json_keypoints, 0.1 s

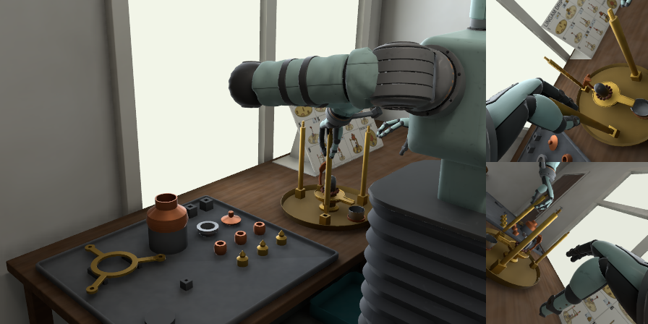R 378 -370 152, 36 52 -78, 44 64 63, 81, tips 13 -9 103, 20 89 104, 5 89 105. L 369 -41 211, 0 0 -100, -92 39 0, 7, tips 12 -28 104, 21 -47 106, 5 -47 105. Base. Camera -409 1063 698, 66 -66 -36, -71 -70 0
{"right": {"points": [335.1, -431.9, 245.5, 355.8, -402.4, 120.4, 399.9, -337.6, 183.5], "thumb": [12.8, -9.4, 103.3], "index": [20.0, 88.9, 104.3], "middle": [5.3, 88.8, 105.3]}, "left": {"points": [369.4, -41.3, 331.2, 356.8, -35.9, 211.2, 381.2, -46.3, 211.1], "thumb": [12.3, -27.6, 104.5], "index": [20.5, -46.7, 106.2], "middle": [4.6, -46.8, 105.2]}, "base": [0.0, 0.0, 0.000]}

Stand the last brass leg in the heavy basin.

{"right": {"points": [334.9, -432.1, 245.4, 355.6, -402.6, 120.4, 399.7, -337.8, 183.5], "thumb": [12.6, -10.3, 103.3], "middle": [5.4, 88.6, 105.3]}, "left": {"points": [369.3, -41.2, 329.7, 359.8, -37.1, 209.8, 378.2, -45.0, 209.7], "thumb": [15.6, -42.7, 99.4], "index": [18.7, -36.9, 102.4], "middle": [5.0, -42.1, 102.8]}, "base": [0.1, 0.0, 0.000]}
